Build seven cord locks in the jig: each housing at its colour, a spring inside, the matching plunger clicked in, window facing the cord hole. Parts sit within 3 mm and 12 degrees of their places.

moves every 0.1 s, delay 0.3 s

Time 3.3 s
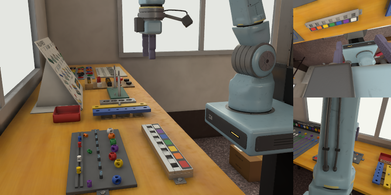C514 R501524444500600500479500598072e559436486

hold
B500504500
B500514500
B500528500
B500540500
B500550500
B500556500
B500559500
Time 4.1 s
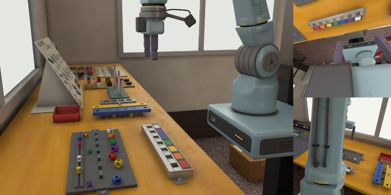C514 R502524437500600500479500598072e561436481

B500559500
B500552501
B500545500
B500534500
B500522500
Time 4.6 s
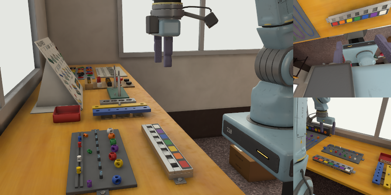C514 R509524406500600500479500598072e567436451

hold
hold
hold
hold
hold
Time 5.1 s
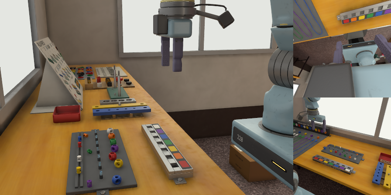C514 R512524394500600500479500598072e570436435

hold
R493508501500502500460
R486517503500505500460
R478526504500507500460
R474531505500507500460
R470535505500507500500
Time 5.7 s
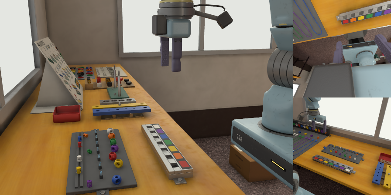C514 R511525394499600500480500598071e569436435

R470536505500508500500
R472537505500508500500
R473538505500508500500
R474539505500508500500
R477538504500508501500
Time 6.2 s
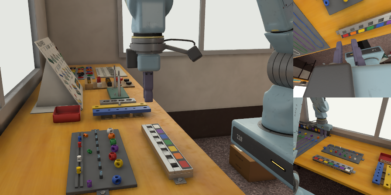C514 R496542396500600500493500600021e553444430

R481537504500507501500
R486534503499507500500
R492526502500507500500
R497518501500506501500
R499509499
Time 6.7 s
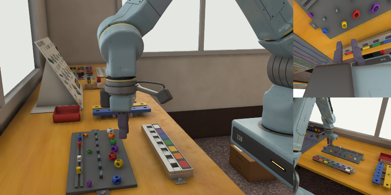C514 R483565399500600500509500600021e534459425

R500503500500501500500
hold
hold
R500508500500498500500
R499515500500497500500
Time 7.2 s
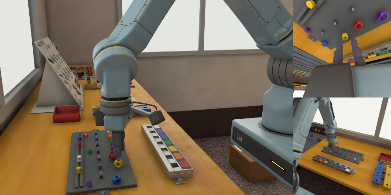C514 R481572399500600500516500599021e531462423

R499515500
R500510500
R501505500
hold
R500500500
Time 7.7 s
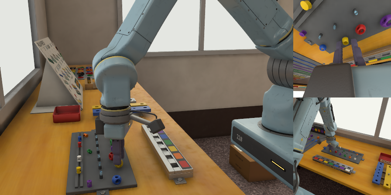C514 R481577399500600500514500599021e529465422

R500500500500500500479
hold
hold
hold
hold
hold
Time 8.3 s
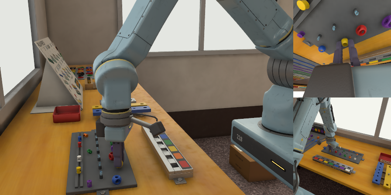C514 R481578399500600500514500599014e528465422

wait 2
R500497500
R501493501500502500500
R506491505500511500500
R512491509500521500500
R521492515500529500500
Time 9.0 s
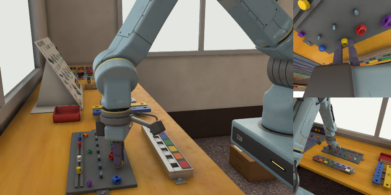C514 R481576399500600500515500599013e529464422

R529493520500534500500
R532495523500536499500
R531497523501536499500
R530499522501537500500
R526501519500536500500
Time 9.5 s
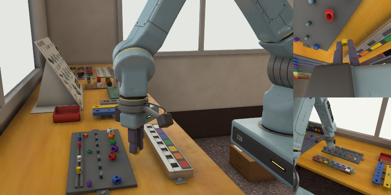C514 R491573407499600499558501581013e537458422

R520504515500532500500
R512505510500526500500
R506503504500515500500
hold
hold
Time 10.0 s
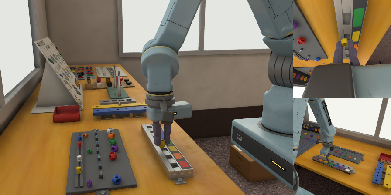C514 R505573417499600500596501529013e545452421

hold
R500504500501500500500
R500507499
R500507499
R500505500
hold
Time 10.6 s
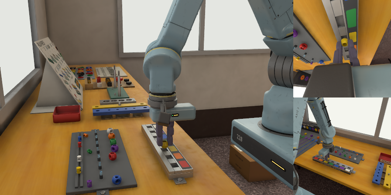C514 R506574417499600500598501521013e545452420

hold
hold
R500500500500500500510
R500500500500500500507
hold
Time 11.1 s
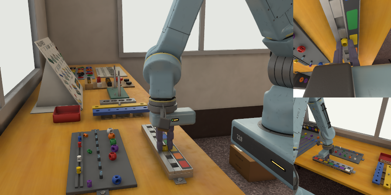C514 R506577417499600500598501521013e543454419

hold
R500497500
R500492500
R495489500500496500500
R488490501500489500500
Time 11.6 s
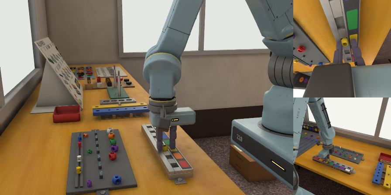C514 R506577417499600500598501521021e543454419

R478493502500482500500
R469495503500477499500
R462497503500474499500
R460500503500474500500
R463502503499474500500
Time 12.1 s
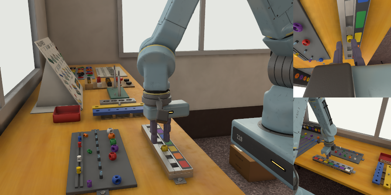C514 R501572418499600500594501535021e544452421

R466503503499474500500
R473504503500476500500
R481506501500479501500
R489505501499485501500
hold
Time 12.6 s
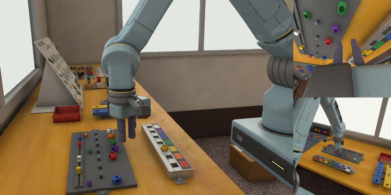C514 R481572420500600500566500575021e533459428

R499500500500499500500
hold
hold
R501505500
R500510499
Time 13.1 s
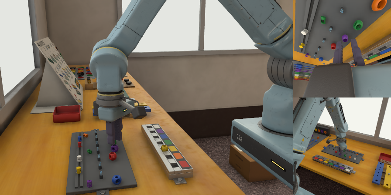C514 R475574420500600500548501588021e528462431

R500511499
R500508500
R500505501
hold
hold
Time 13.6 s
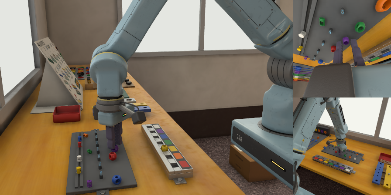C514 R475577420500600500548501588021e527464430

R500500499500500500480
hold
R500500500
hold
hold
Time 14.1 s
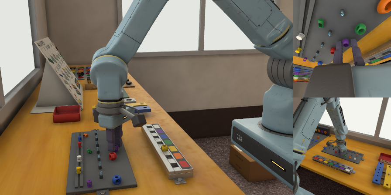C514 R475578420500600500548501588018e526465430

hold
R500496500
R501493501500501500500
R506491507500507500500
R512490514500515500500
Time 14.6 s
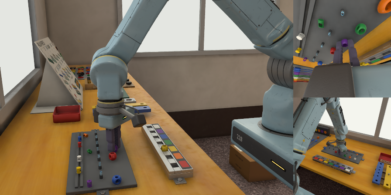C514 R475578420500600500548501588013e526464430

R520490525500521500500
R527492533500524500500e515482514
R530495537500526500500e515483516
R530497536500526499500e514486514
R528500533500526499500e511490512
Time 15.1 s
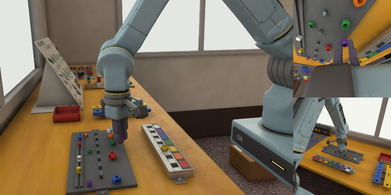C514 R480573426499600500564501577013e531459432

R525502530500525500500e508492510
R517505522501522500500e503497506
R512506514501519500500e499500503
R506507507500511500500e496503501
R502508502e494505501
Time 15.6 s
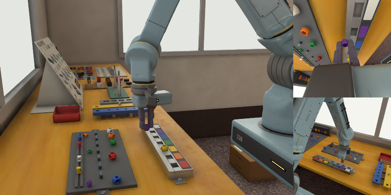C514 R497573446499600499594501534013e538452440

R499507500
R499505500
hold
hold
hold
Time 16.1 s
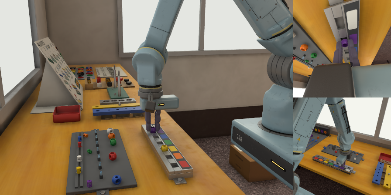C514 R499577448499600500598501520013e536454441

R500500499500500500510
R500500499500500500507
R500500500
hold
R500497500
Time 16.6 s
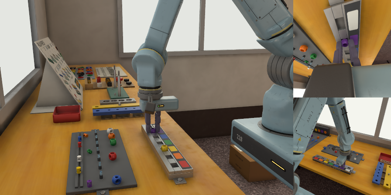C514 R499577448499600500598501521019e535454441

R500492500
R494488499500504500500
R484489497500511500500
R471493495500518499500
R459496492500523499500
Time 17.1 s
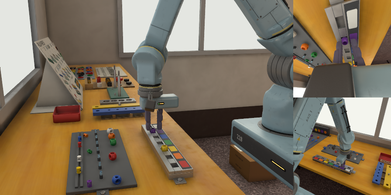C514 R498574448499600500598501518021e537452440

R454499491500525500500
R456501491500526501500
R463504493500525500500
R474506496499521500500
R486505498500514501500
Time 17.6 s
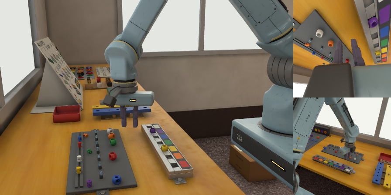C514 R478572444500600499597500476021e530460430

R495503500500507501500
R499501499
hold
R501500500500499500500
R500503501500500500500
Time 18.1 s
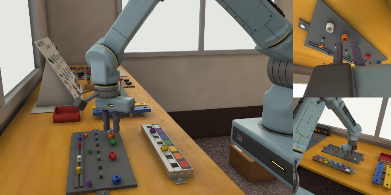C514 R470574443500600499589500454021e526466427

R500507502500502500500
R500510502
R500510501500501500500
R500507500
hold
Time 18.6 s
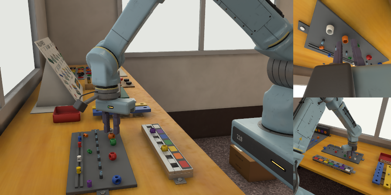C514 R470576443500600499588500453021e525467427

hold
R500500500500500500480
hold
hold
hold
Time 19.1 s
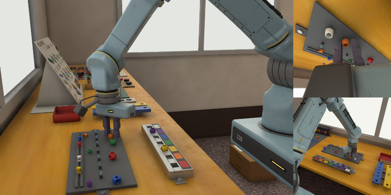C514 R470578443499600499588500453018e524468427

hold
hold
R500497500
R501493499
R508490493500495500500
R516490486500490500500
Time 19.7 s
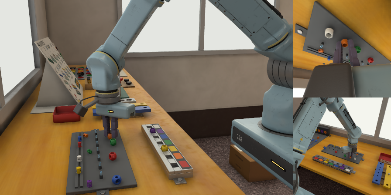C514 R470578443500600499588500453013e524468427

R526491475500486500500
R534493467500484500500
R538494464501483500500
R538496465501483500500
R538498464500483500500
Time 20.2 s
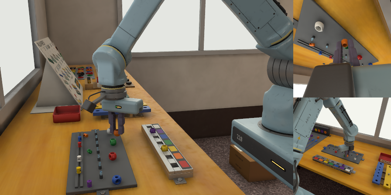C514 R479573435499600499595500468013e533460423

R538499465500483499500
R535501468500483499500
R531503471500483500500
R523505478499485500500
R515507486500488500500
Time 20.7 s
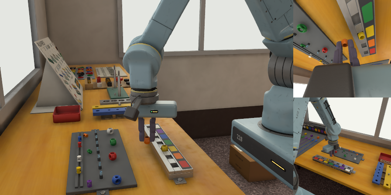C514 R497572418499600499600501497013e543454417

R507509494
R502509498500498500500
R499506500
R499505500
R499505500500500500500
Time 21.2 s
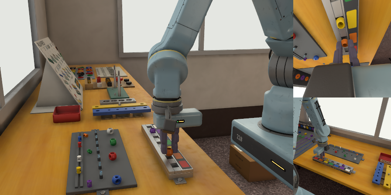C514 R508575407499600500598501521013e547453413

hold
hold
R499502500
R499500499
R499501499
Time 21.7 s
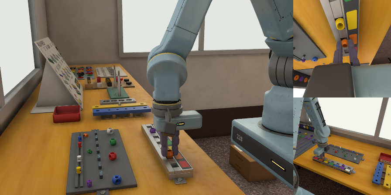C514 R508576407500600499598500521014e546454413

R500502500
R500503501
R500503501
hold
hold
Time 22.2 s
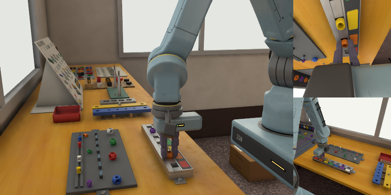C514 R508577407500600499598500521014e546454413

R500500500500500500510
R500500500500500500507
hold
hold
hold
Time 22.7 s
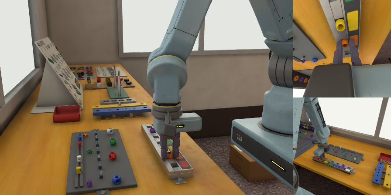C514 R508577407500600499598500521021e546454413

R499495499
R498490499
R492488500500496500500e502495507
R483490501500492500500
R470493502500489500500
